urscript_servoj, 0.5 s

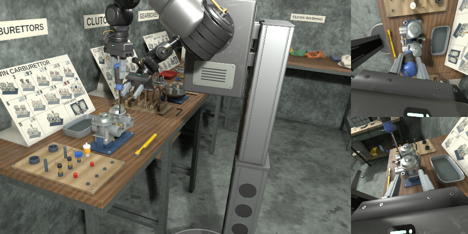R joints 61 59 -98 119 -12 8 -126, 417 -129 1008, 13 90 -42, 99 -15 0, 48. L joints 127 -6 -120 114 -48 22 -90, 408 7 1131, 2 4 -100, 89 -45 0, 33. Torso joints 852. Base. Camera -19 987 1428, 18 -90 -40, -97 -23 6
servoj([1.0730, 1.0220, -1.7104, 2.0850, -0.2066, 0.1385, -2.2049]) # right
rq_move(145) # right
servoj([2.2235, -0.0988, -2.0997, 1.9865, -0.8301, 0.3807, -1.5635]) # left
rq_move(179) # left
set_torso([0.852])
set_base([0.000, 0.000, 0.0000])

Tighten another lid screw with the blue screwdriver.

servoj([1.0759, 1.0219, -1.7093, 2.0840, -0.2090, 0.1404, -2.2010]) # right
servoj([2.2700, -0.1161, -2.1770, 2.0134, -0.6932, 0.3361, -2.7249]) # left
rq_move(255) # left
set_torso([0.851])
set_base([0.000, 0.000, -0.0004])
